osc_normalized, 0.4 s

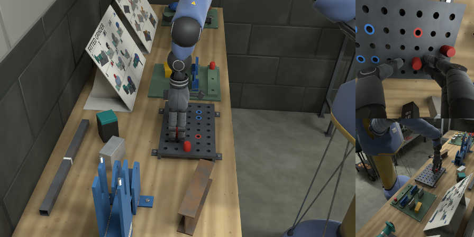R 653 -307 43, 1 5 -100, 34 94 4, 52, tips 0 -41 175, 15 34 178, -15 34 178. Camera 957 666 868, -24 -76 -61, -96 28 3

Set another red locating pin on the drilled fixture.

[0.002, -0.005, 0.070, 0.000, 0.000, 0.000, 0.34, 0.000, 0.032, 0.008, 0.000, 0.000, 0.000, 0.000, 0.000, 0.000]
